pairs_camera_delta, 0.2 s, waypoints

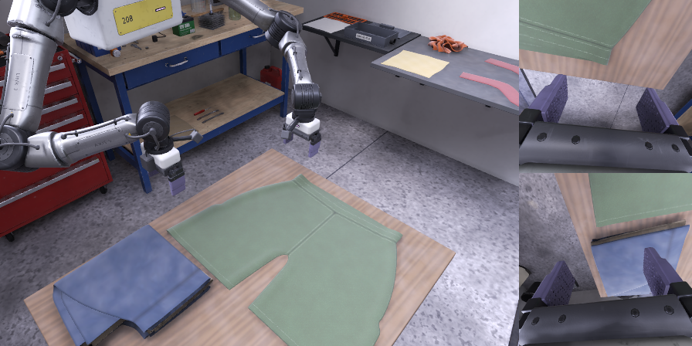R -243 15 927, -1 77 64, 72 45 -53, 94. L 132 -90 1149, 0 77 64, -71 -45 54, 94. Base. Camera 822, 0 -77 -64

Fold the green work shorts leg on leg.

R: position x=+0 y=+5 z=+4 | L: position x=+0 y=+5 z=+4 rotation rx=+0.0 ry=+0.0 rz=-0.2 | base forward=+0 left=+0 turn_left=+0.0
